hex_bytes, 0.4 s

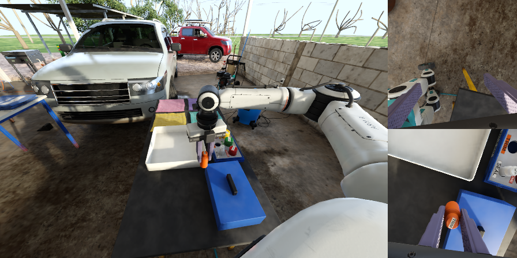R 42 414 351, 0 100 -1, 97 0 26, 31. L -401 236 -21, 0 100 0, -48 0 88, 128. Base. Head -29 37. Camera 573, 0 61 80, 100 0 0

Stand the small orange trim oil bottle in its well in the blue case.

B11A637F78098018B2CCD800800800800800800000800800800800800
